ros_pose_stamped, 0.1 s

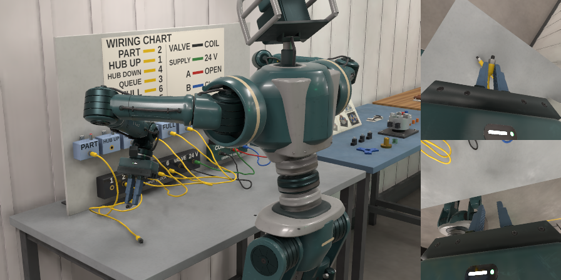R 299 -307 276, -26 0 -96, 1 -100 0, 28. L 365 289 121, -17 44 -88, 93 36 0, 13. Base. Camera -870 1281 723, 66 -71 -26, -73 -68 -1
right_pose: {position: {x: 0.2988, y: -0.3065, z: 0.2761}, orientation: {x: -0.991, y: -0.004, z: 0.132, w: 0.001}}
right_gripper: {position: 0.0275}
left_pose: {position: {x: 0.3647, y: 0.2888, z: 0.1209}, orientation: {x: -0.551, y: -0.799, z: -0.137, w: 0.198}}
left_gripper: {position: 0.0126}
base: {forward: 0.0000, left: 0.0000, turn_left: 0.000}

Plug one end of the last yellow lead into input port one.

right_pose: {position: {x: 0.2988, y: -0.3064, z: 0.2764}, orientation: {x: -0.991, y: -0.003, z: 0.132, w: 0.000}}
left_pose: {position: {x: 0.3702, y: 0.2653, z: 0.1304}, orientation: {x: -0.695, y: -0.678, z: -0.171, w: 0.169}}
left_gripper: {position: 0.0000}
base: {forward: 0.0001, left: 0.0000, turn_left: 0.000}
